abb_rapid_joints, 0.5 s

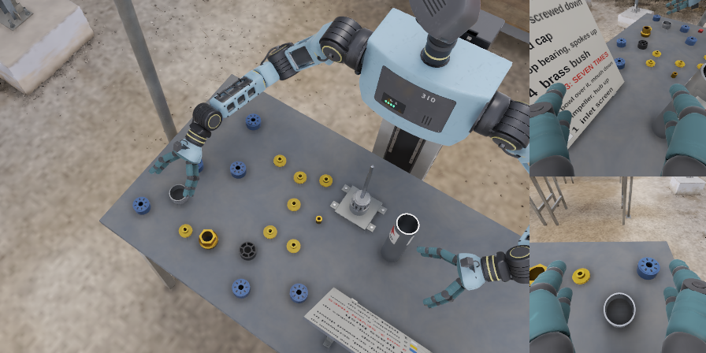R joints -9 39 17 92 56 -35 70, 552 -497 121, 87 -1 -50, -1 -100 1, 112, tips 19 -66 131, 19 66 131, -19 66 131, -19 -66 131. L joints -22 42 24 124 94 -67 40, 425 252 222, 48 -72 -50, -83 -56 0, 112, tips 19 66 131, 19 -66 131, -19 -66 131, -19 66 131. Torso joints 758. Base. Camera 923 154 1477, -35 -28 -89, -58 82 -3
T_ROB_R: MoveAbsJ [-8.9,38.9,16.6,91.9,56.5,-34.6,70.2], vmax, fine, tool0;
T_ROB_R: g_MoveTo 111.7;
T_ROB_R: Set_thumb [18.6,-66.0,131.1];
T_ROB_R: Set_index [18.6,65.9,131.1];
T_ROB_R: Set_middle [-18.6,66.0,131.1];
T_ROB_R: Set_ring [-18.6,-65.8,131.2];
T_ROB_L: MoveAbsJ [-21.9,42.1,23.9,124.0,93.9,-67.0,39.6], vmax, fine, tool0;
T_ROB_L: g_MoveTo 111.7;
T_ROB_L: Set_thumb [18.6,66.1,131.1];
T_ROB_L: Set_index [18.6,-66.1,131.1];
T_ROB_L: Set_middle [-18.6,-66.1,131.0];
T_ROB_L: Set_ring [-18.6,66.1,131.0];
Set_torso [758.1];
Set_base [0.0,0.0,0.0];

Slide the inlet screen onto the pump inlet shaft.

T_ROB_R: MoveAbsJ [-7.9,37.8,13.8,86.4,60.3,-30.0,64.3], vmax, fine, tool0;
T_ROB_R: g_MoveTo 93.4;
T_ROB_R: Set_thumb [18.6,-53.6,131.2];
T_ROB_R: Set_index [18.6,53.6,131.2];
T_ROB_R: Set_middle [-18.6,53.6,131.2];
T_ROB_R: Set_ring [-18.6,-53.8,131.2];
Set_base [-0.2,-0.1,0.0];
